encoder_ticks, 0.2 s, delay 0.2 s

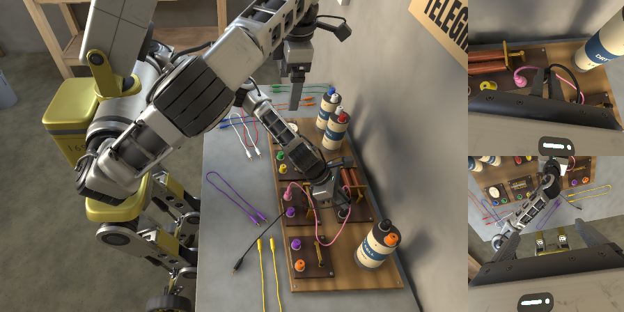R joints 139 12 -111 72 -42 98 -126, 425 -42 449, 0 0 -100, 0 -100 0, 110. L joints 72 -7 -90 52 39 -50 55, 621 -123 96, 65 -25 -72, -36 -93 -1, 11. Torso joints 410. Base. Camera 291 -582 845, 1 66 -75, 100 -4 -2
3631,2179,781,2862,1568,3164,616,110,2870,1967,1029,2643,2491,1474,2672,11,410,0,0,2048

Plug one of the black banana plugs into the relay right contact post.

3630,2179,780,2862,1568,3164,615,110,2861,1962,1027,2629,2486,1486,2670,0,410,0,0,2048
